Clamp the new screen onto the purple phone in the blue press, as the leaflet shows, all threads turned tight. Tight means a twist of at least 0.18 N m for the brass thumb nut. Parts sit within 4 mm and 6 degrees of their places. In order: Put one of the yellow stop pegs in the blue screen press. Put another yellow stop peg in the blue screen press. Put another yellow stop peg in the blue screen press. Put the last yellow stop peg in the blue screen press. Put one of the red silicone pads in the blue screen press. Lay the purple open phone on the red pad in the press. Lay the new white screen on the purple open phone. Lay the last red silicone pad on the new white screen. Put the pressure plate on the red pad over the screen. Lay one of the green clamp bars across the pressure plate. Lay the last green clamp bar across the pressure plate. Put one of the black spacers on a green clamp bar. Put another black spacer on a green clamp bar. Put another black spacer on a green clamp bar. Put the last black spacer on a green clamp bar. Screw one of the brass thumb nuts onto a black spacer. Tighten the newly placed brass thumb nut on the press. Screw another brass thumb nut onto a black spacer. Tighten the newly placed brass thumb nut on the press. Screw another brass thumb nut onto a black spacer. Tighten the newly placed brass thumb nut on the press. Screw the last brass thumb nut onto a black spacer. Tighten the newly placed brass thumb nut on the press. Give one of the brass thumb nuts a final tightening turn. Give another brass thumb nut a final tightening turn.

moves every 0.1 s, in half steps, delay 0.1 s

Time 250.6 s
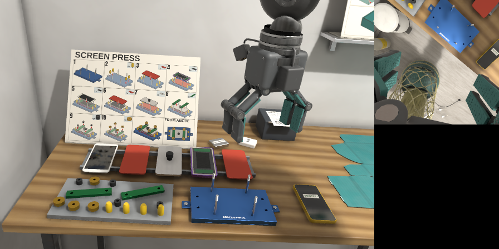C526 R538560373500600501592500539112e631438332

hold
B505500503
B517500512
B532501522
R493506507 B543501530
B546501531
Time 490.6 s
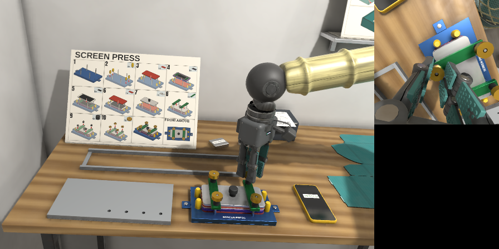C526 R548608412500600500424501436021e664523404

R498498498502604500500
R498498498500604500500e498496500
R498498498500606500500
R498498498500606500500e498498500
R498498498500606500500
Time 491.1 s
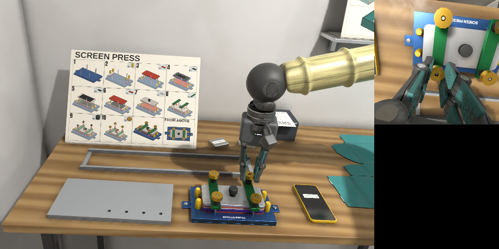C526 R548608412500600501404500528021e664521404

R498498498500606500500e498496500
R498498498500606500500
R498498498502606500500e498496500
R498498498502604500500
R498498498500604500500e498496500
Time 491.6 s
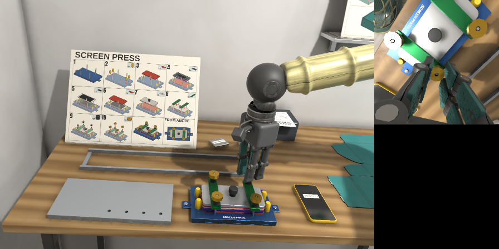C526 R548608412500600501469499595021e664519404

R498498498500606500500
R498498500500606500500e498496500
R498498500500606500500
R498498500500606500500e498496500
R498498500500606500500
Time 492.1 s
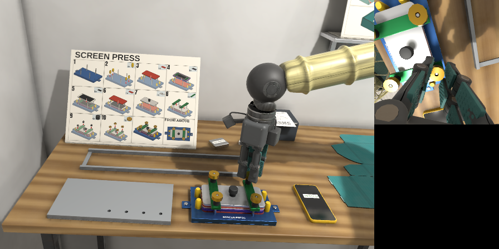C526 R548608412500600501562500579021e663517404

R498498498502606500500e496496499
R498498498502606500500
R498498500500604500500e498496500
R498498500500606500500
R498498500500606500500e496494499
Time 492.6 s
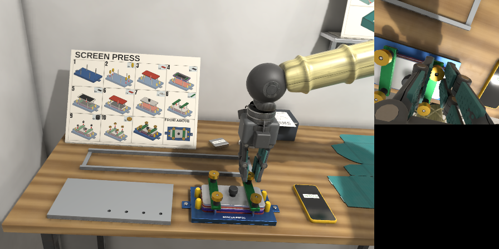C526 R548608412500600501600500492021e662516404

R498498500502606500500
R498498498502606500500e496496499
R498498498500604500500
R498498500500578500500
R498498498500542500500e500498500
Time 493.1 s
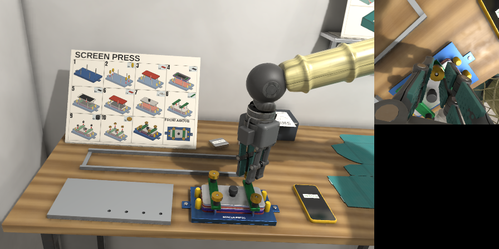C526 R548608412500600501551500414021e662513403

R498498498500518500500
R498498498500510500500
R498498498500510500500
R498498498500512500500
R498498498500512500500
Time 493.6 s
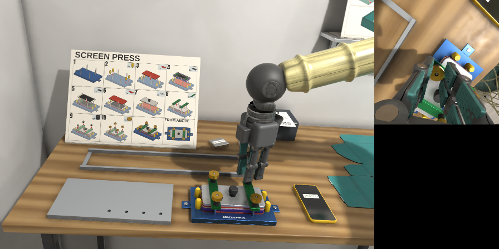C526 R548608412500600501535500406021e661513403

R498498498500510500500
R498498498500510500500
R498498498500510500500
R498498498500512500500
R498498498500512500500e502504500
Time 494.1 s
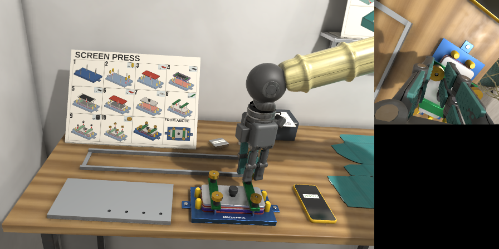C526 R548608412500600501525501403021e661512403

R498498498500510500500
R496498497500510500500e487470496
R496498497500510500500e475438490
R495500495500510500500e466424486
R488504486498508500500e435392479
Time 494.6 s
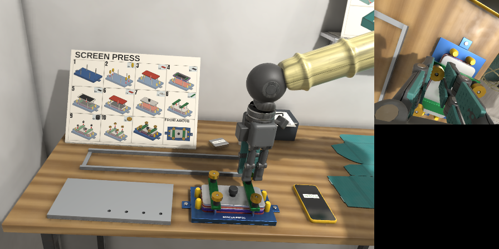C526 R548608412500600501515501401021e659506402

R487506484496508499500e401356463
R495500493500512500500e388344445
R500494498502512500500e423392452
hold
R500492498
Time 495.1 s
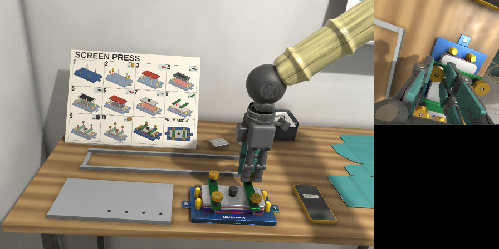C526 R548609412501600501506501400021e638475393

hold
R502500500500500500500
hold
hold
hold
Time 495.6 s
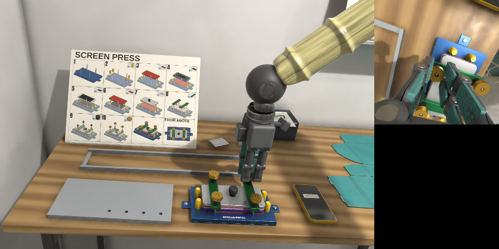C526 R548609412501600501506501400021e637474392

hold
hold
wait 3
R500496500500498500512e495492495
R500494498500490500500e488482490
R500494498500458500500e495490495
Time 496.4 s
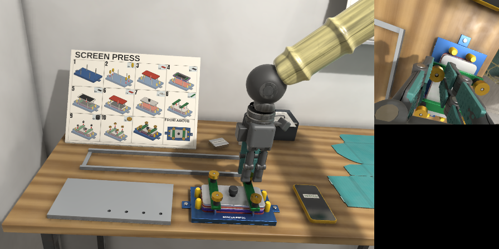C526 R548609412500600501507501400029e636473392

R498496498500426500500
R500500500500408500500e530532515
R500502502500396500500e537544518
R500500500498392500500e535544518
R498500498498390500500e532540517
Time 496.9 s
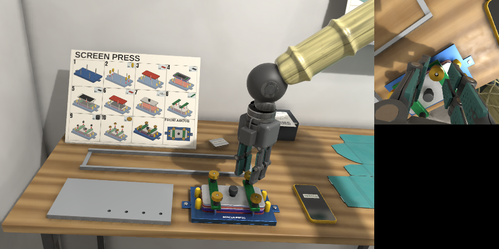C526 R548608412500600501574501433033e641477393

R498498500500392500500e528536515
R500500500500394500500
R500500500500394500500e523532510
R500500498500394500500
R498500498500396500500e521530510
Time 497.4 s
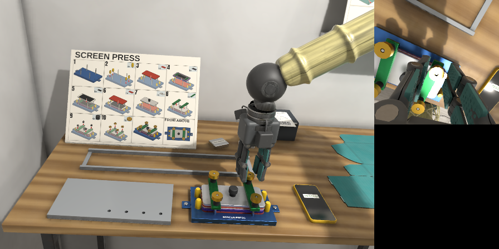C526 R548608412500600501597500526033e648486397

R498498500498396500500
R498500500498396500500e517528509
R500500500500396500500
R500500498500394500500e517524507
R500500498500394500500
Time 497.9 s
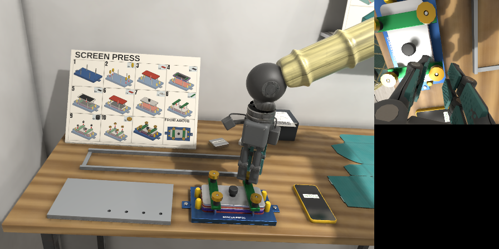C526 R548608412500600501533499594033e653493399

R500500500500396500500e513524506
R498500500498396500500
R498500500498396500500e509520506
R498498500500396500500
R500500498500396500500e511520504
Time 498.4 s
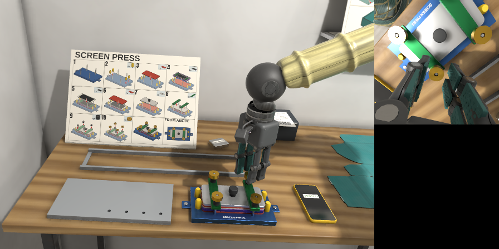C526 R548608412500600501441500580033e655499401

R500500498500396500500
R500500500498396500500e510518504
R498500500498396500500
R498500500498396500500e510518504
R498498500500394502500
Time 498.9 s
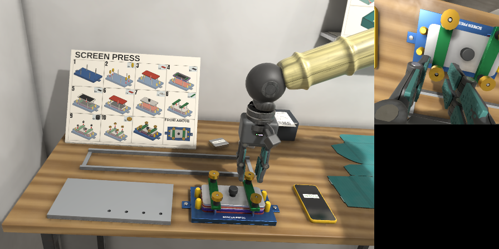C526 R548608412501600500400501496033e657504402

R500500498500396502500e510514502
R500500498500396500500
R500500500500394500500e506514503
R500498500500416500481
R500500500500458500500
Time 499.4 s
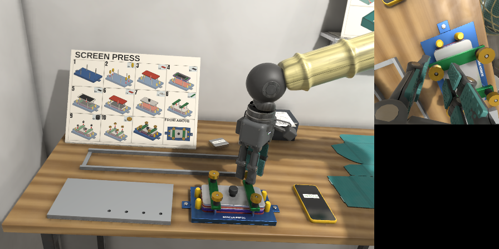C526 R548608412500600501446501416033e659507402

R498500500500510500500
R498500500500562500500e498496500
R498500500500594500500
R500500500500606500500e496490497
R498500498500606500490
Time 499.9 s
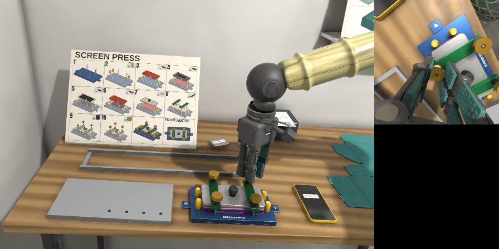C526 R548608412500600501418500443022e659506402

R498500498500606498500e494490499
R498500498500606498500
R498498498502606500500e494486497
R498498498502604500500
R500498498500604500500e490486496
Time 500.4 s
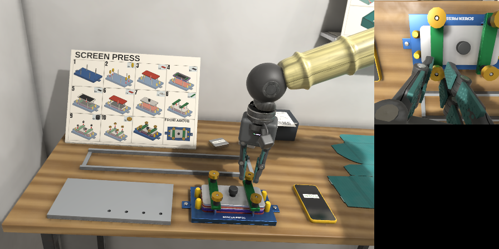C526 R548608412500600501407500537021e658503401

R498498500500606500500
R498498498500606500500e490484496
R498498498500606500500
R498498498500606500500e489484496
R498498498500606498500
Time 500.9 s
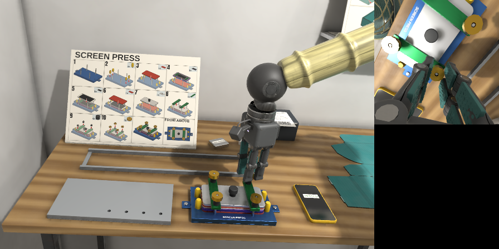C526 R548608412500600501479499598021e655498400

R498498498500604498500e489480496
R498498498500604500500
R500498498502606500500e487480494
R500498498502606500500
R498498498500606500500e487474492
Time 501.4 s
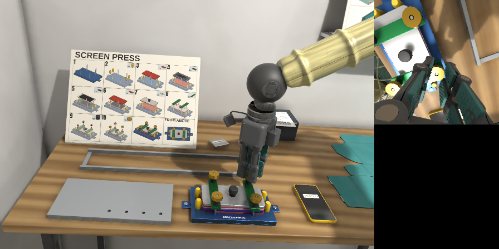C526 R548608412500600501569499572021e652492399

R498498498500606500500e483476493
R498498498500604500500
R498498498500604500500e477470490
R498498498500606498500e477470490
R500498498500606498500
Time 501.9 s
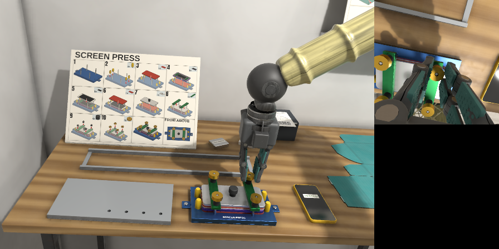C526 R548608412500600501598500483021e647485396

R500498498500606500500e472464485
R498498498500608500500e470466485
R500498498500610498500e464462484
R498498498500610498500e461458481
R500498498502594498500
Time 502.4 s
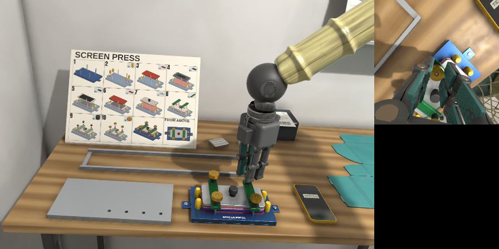C526 R548608412500600501538500408021e639475393

R500498498502552498500e478478488
R500498498500516500500
hold
hold
R498498498500498498512e490492496
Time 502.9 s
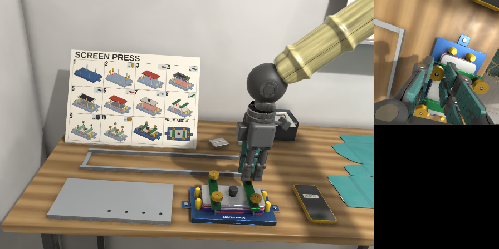C526 R548608412500600501505501400021e635471390

R498498498500490498500e481484493
R500498500500458500500e492492497
R500498500500426500500
R500500500498406500500e535536518
R500500500498396500500
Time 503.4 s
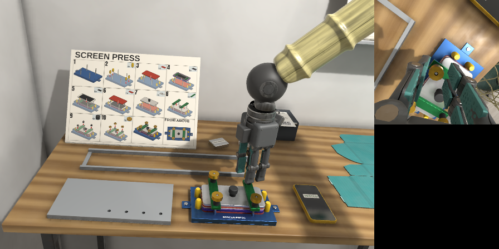C526 R548608412500600501542501409033e634470390

R500502500498390500500e543546521
R498500500500390500500
R498500500500392500500e533542518
R500498500500394500500
R500500500498396500500e528536513
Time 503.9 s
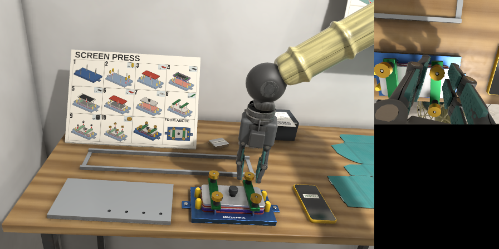C526 R548608412500600501599500487033e644481395

R498500500498396500500
R500500498500396500500e523530510
R498498498500396502500
R500500498498396500500e519530509
R500500500500394500500
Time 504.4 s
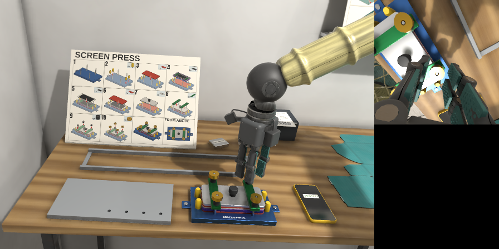C526 R548608412500600501567500574033e650489398

R500500500500394500500e517526507
R498500498500396500500
R498500498498396500500e511524508
R498500500498394500500
R500500500500396500500e513522504
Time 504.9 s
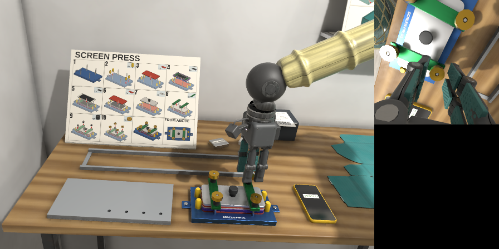C526 R548608412500600500476500597033e654496400

R500500500500396500500
R500500500500396500500e511520504
R498498500500396500500
R500500498498394500500e511516504
R500498500498394500500
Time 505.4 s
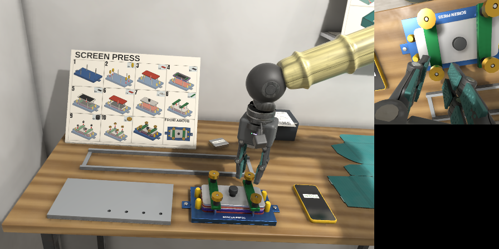C526 R548608412501600501406500534033e656501401

R500500500500396500500e510518504
R498500498500396500500
R498500498498396500500e510516504
R498500500498396500500
R500500500500396502500e510516502
